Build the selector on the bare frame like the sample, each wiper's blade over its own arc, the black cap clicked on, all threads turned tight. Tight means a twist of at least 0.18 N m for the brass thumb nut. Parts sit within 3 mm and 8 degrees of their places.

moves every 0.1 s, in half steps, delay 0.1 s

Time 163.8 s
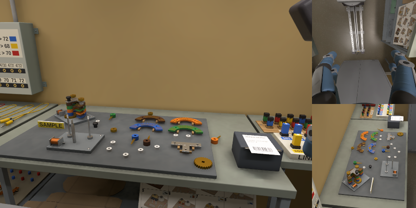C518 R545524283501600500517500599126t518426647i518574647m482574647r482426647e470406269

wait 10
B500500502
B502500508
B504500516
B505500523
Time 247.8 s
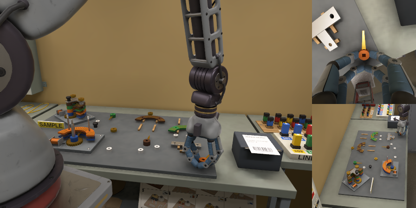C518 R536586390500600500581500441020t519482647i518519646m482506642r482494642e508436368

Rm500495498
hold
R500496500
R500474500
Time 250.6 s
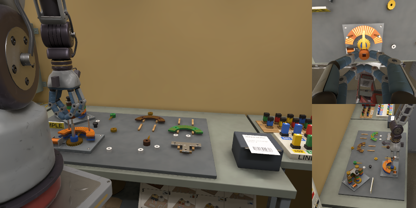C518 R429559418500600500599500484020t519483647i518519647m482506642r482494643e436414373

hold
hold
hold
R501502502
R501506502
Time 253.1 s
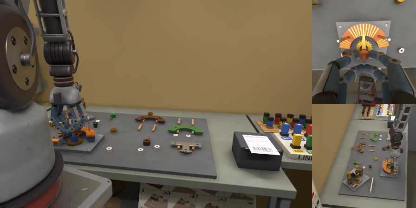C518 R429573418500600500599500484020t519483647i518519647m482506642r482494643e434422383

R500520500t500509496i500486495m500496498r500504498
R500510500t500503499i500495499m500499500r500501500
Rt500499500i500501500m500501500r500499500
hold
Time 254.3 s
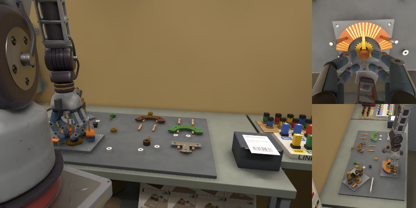C518 R429576418500600500599500484033t519476647i518525647m482521646r482479646e433425387

hold
hold
R500470500t500501499i500499499
R500438500t500505499i500493499m500494499r500506499
R500422500t500502500i500499500m500499500r500501500
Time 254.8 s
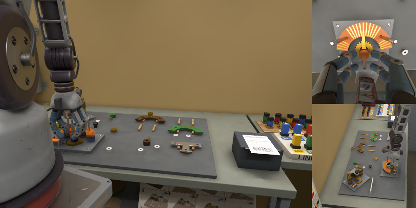C518 R429572418500600500599500484029t519477646i518523646m482523646r482478646e434420382

R503428501t500502499i500497499m500497499r500503499
R521446496498506501500t500499501i500501501m500502501r500498501
R543472489495514503500
R564498485492526505500t500499501
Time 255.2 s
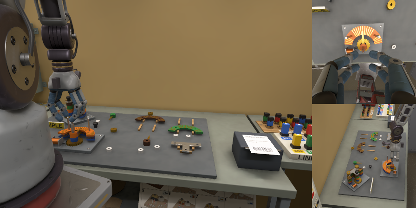C518 R431559417500600500598500482024t519480646i518520646m482520646r482480646e437414373

R576518482488532508500
R575534483487534506500
R564544485489534505500
R560558486486536504500
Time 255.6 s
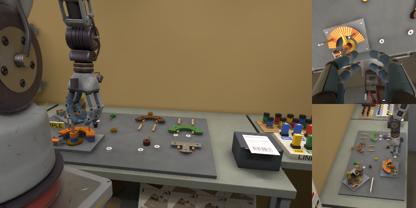C518 R447563413493599492591503458026t519479647i518521647m482522647r482479647e450417378

R558568487486536504500
R546558490489526502500
R531540492493514500500
R517524496497508499500
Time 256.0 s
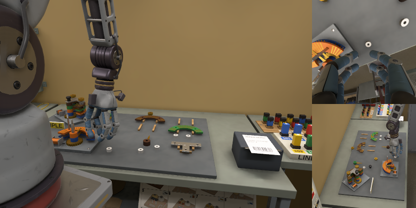C518 R458575410488598486580501440026t519479647i518521647m482522647r482479647e458425387

R509512499
hold
hold
hold
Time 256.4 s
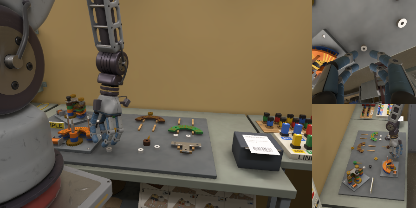C518 R460578410488598485578500437026t519479647i518521647m482522647r482479647e461428389

R500518500
R503536501
R501538502
R500526500
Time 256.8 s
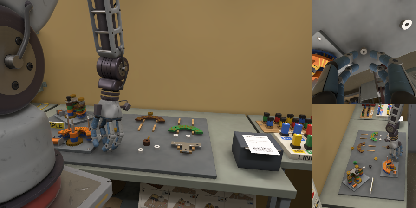C518 R460583410488598485578500437026t519479647i518521647m482522647r482479647e462431392

R500514500
hold
Rt500503500i500498500m500498500r500502500
Rt500506500i500494500m500495500r500505500
Rm500495500r500505500
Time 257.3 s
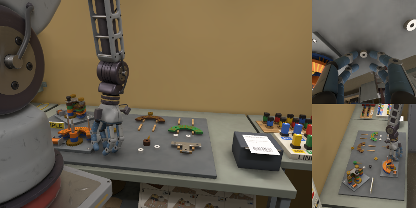C518 R460585410488598485578500437025t519479647i518521647m482521647r482480647e462433395

Rt500507500i500494500m500495500r500505500
Rt500504500i500493500m500495500r500505500
Rt500504498i500492497m500494498r500506498
Rt500508497i500485495m500489496r500511496
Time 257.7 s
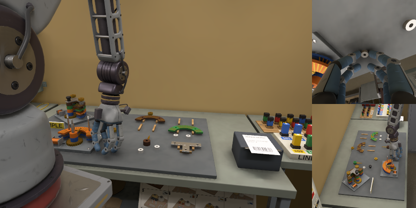C518 R461585410488598485578500437016t519487647i518519648m482515647r482485647e462433394

Rt500509497m500490496r500511496
Rr500507497
Rt500506498i500490497m500498500r500502500
Rm500499500r500501500
R500498500t500504498i500493498m500501501r500498501
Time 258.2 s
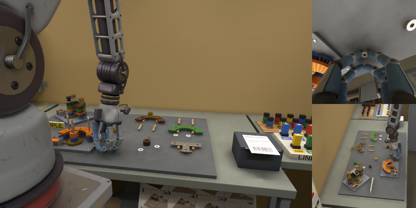C518 R460585410488598485578500437012t519488647i518516647m482507644r482494644e462433395

R500476500t500503499i500494499m500502501r500497501
R498452501500502500500i500495499m500503501r500497501
R485432507500512500500t500503499i500496499m500503501r500497501
R472424516500524500500t500503499m500503501
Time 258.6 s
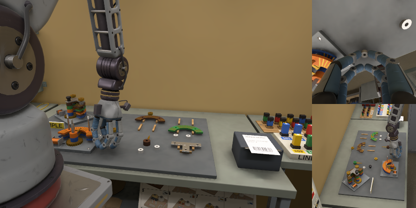C518 R460580410488598485577500437013t519487647i518516647m482509645r482491645e461429391

R457422523502536499500t500502499r500498501
R449428528502542499500i500497499
R444444531500542500500m500501500
R441464533500540500500
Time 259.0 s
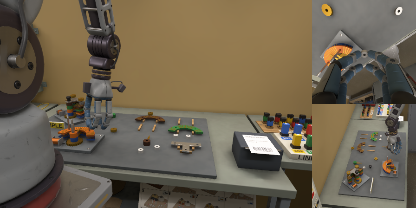C518 R452564415485598490560501420013t519487647i518516648m482511646r482489646e454418379

R424482541500544500500t500503499i500496499m500499500
R411492550501550502500t500504498i500495498m500498499r500501499
R406498553499554503500t500505498i500494498r500502499
R409500551498550504500t500504498
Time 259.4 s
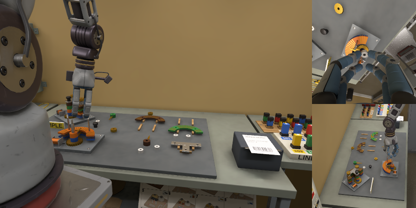C518 R435559424483598495530501405013t519487647i518516647m482511646r482489646e445417378

R428502539499534503500t500505499i500493498m500498500
R452502526501518502500
R474500515501508502500
R488500508t500504498r500501499
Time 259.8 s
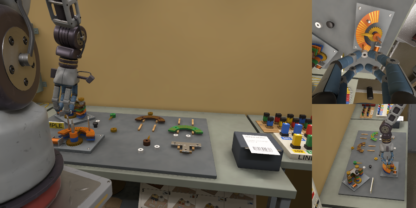C518 R420558433480598500504500400013t519488647i518516647m482509645r482490645e437419381

R497500502501500502500
Rt500503498i500494498m500501500r500499500
Rt500503499i500495498m500502500
Rr500498501
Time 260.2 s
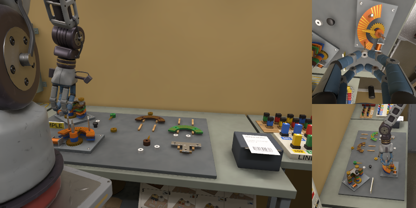C518 R418559434479598500502501400013t519487647i518516647m482509645r482491645e437420381

Rt500505498i500494498m500500499r500501500
R502502499
R502506499m500499500
R502508499
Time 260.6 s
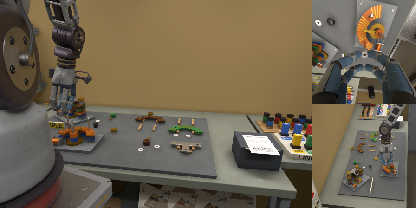C518 R418559434479598500502501400013t519488647i518516647m482509644r482491645e437420381

R502510499
R500510500
R500508500
R500504500
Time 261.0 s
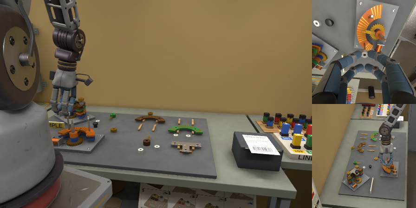C518 R418561434479598500502501400013t519488646i518516647m482509645r482491645e437421383

hold
hold
hold
R500520500
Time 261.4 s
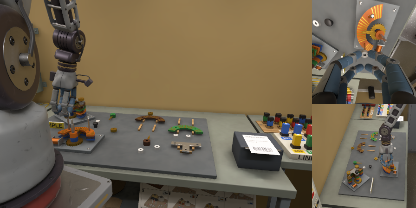C518 R418561434479598500502501400013t519488646i518516647m482509645r482491645e437421383

R500538500
R500548500
R499546498
R500540500
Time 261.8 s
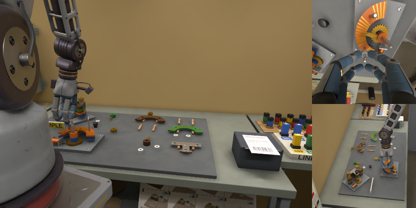C518 R418571434479598500502501400013t519488646i518516647m482509645r482491645e436426389

R500528500t500503499i500495499
R500514500t500501500i500498500
R500504500t500499500i500500499
Ri500501500m500501500r500499500
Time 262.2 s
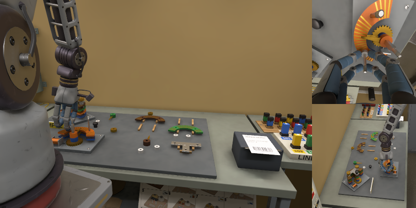C518 R418575434479598500502501400014t519487647i518517648m482509645r482491645e436429392

Rt500499500m500502500r500498500
Rt500499500i500501500
Rt500497500i500503500m500504500r500496500
Rt500494500i500505500m500508501r500492501
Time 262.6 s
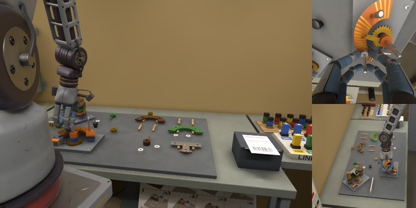C518 R418574434479598500502501400018t519485647i518519648m482511645r482489645e436429392

Ri500503499m500508501r500492501
Ri500500499m500506501r500494501
Rr500496501
Rm500502501
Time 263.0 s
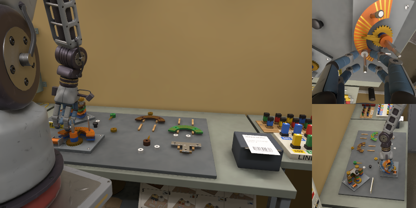C518 R418574434479598500502501400025t519480647i518521647m482519646r482481646e436429392

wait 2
R501500497
R500496496t500499500i500501500m500501500r500498500
R500472496
R499448498t500499500r500499500
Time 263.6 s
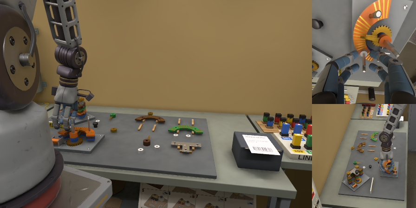C518 R418572433479598500502501400026t519479647i518521647m482521647r482479647e436427390

R500434500
R504436500
R521450491500496500500
R542470485502486499500
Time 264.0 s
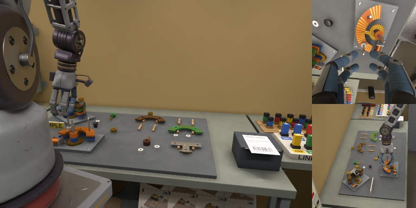C518 R419560433479598501503501400027t519479647i518522647m482521647r482478647e437421382

R569488477507466496500
R585498469510448494500
R596504465511438491500
R599508462511434491500
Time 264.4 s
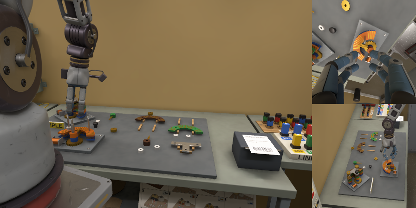C518 R435558427483599500531506405027t519479647i518522647m482521647r482478647e444416377

R594516466509434492500
R588524467506438491500
R588534467506436491500
R593542467506430491500
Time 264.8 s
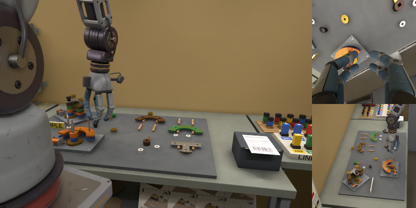C518 R456562419489599500572508431027t519479647i518522647m482521647r482478647e453416376

R594548466505428490500
R594550466505428490500
R590548466503434491500
R582544469502442492500
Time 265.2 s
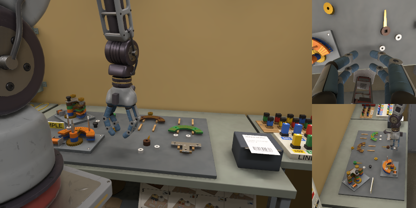C518 R479573411497600500599503483027t519479647i518522647m482521647r482478647e469422381

R563532476501462494500
R542522485500482496500
R523512492
R511506498
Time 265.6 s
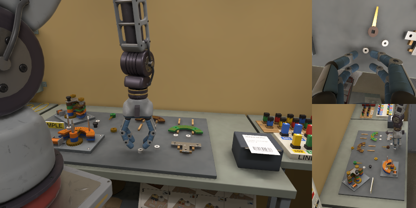C518 R489579407500600500600500502027t519479647i518522647m482521647r482478647e476426382

R504502500500500500500
hold
hold
hold
R500518500
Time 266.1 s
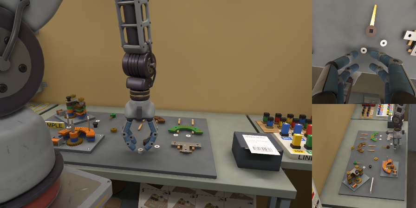C518 R490579407500600500600500502027t519479647i518522647m482521647r482478647e477427382

R500534500
R500536500
R500526500
R500514500
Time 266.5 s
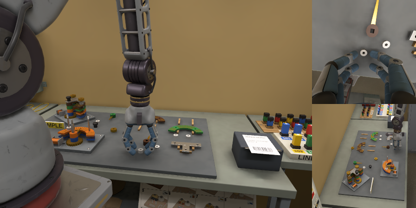C518 R490585407500600500600500502027t519479647i518522647m482521647r482478647e479432387

R500504500
hold
Rt500502500i500498500m500498500r500502500
Rt500505500i500495500m500494500r500505500
